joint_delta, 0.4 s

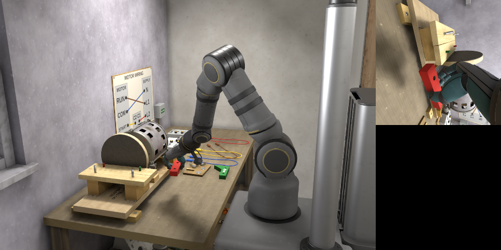R joints -10 26 -48 130 -49 -27 6, 428 -252 127, 10 -54 -84, 98 18 0, 23, tips 13 22 104, 17 57 105, 3 58 105. Torso joints 576. Base. Camera -6 899 612, 31 -92 -26, -95 -31 -2

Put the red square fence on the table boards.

R230465428446704731479485t501516496i500490497m500495498 B500500500
